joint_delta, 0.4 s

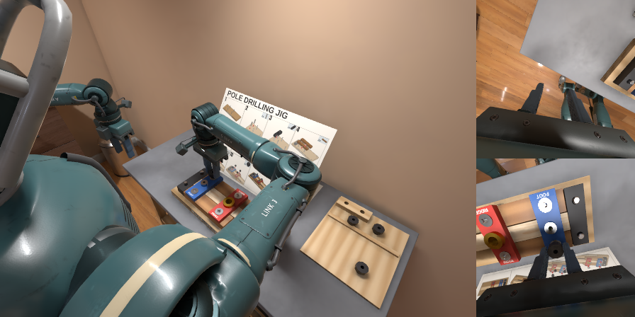R joints 78 10 -83 84 -102 94 89, 457 21 94, 0 0 -100, 26 96 0, 29. L joints 99 73 -100 123 -88 88 -130, 363 305 143, -1 0 -100, 1 -100 0, 47. Torso joints 412. Base. Camera 35 -318 618, 65 37 -66, 48 -88 -2

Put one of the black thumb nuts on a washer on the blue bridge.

R477497529498475519981472 L500500500499500500499500 B500500500
